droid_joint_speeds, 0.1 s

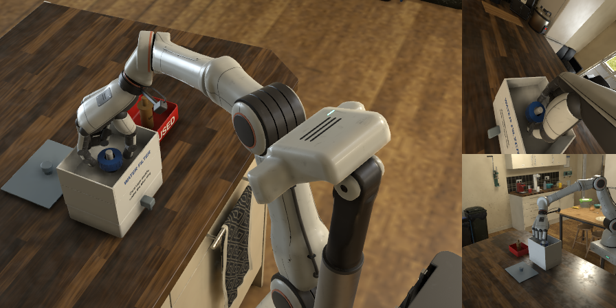R joints 17 18 93 19 73 -110, 644 -39 159, 1 -2 -100, 57 82 -1, 38, tips 21 25 177, 22 108 178, 9 62 105, -14 58 94, -30 56 85. Torso joints 528. Base. Camera -265 636 1279, 44 -55 -71, -78 -63 0

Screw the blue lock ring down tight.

[-0.04, 0.67, -0.97, -0.86, 1.59, -1.81, 0.73, 0.000, 0.000, 0.000, 0.000, 0.000, 0.000, 0.000, 0.000, 0.000, 0.000, 0.000, 0.000, 0.000, 0.000, 0.000, 0.000, 0.000, 0.000, 0.00]
